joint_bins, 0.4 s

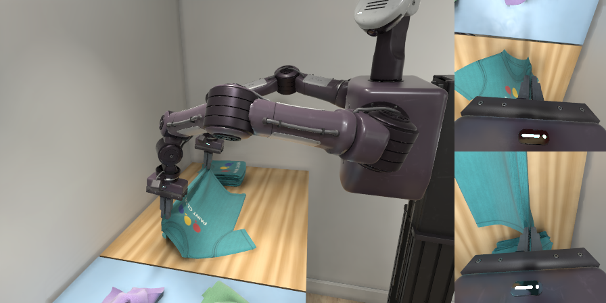R joints 103 24 -119 62 -66 16 36, 657 -210 134, 16 1 -99, 98 9 16, 3. L joints 106 24 -121 73 -65 13 56, 623 177 133, 16 1 -99, 98 9 16, 4. Torso joints 705. Base. Camera 165 847 610, 33 -88 -34, -94 -34 -3

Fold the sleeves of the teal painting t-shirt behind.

141 139 137 142 129 117 131 0 143 135 134 140 124 115 131 0 128 128 128 128
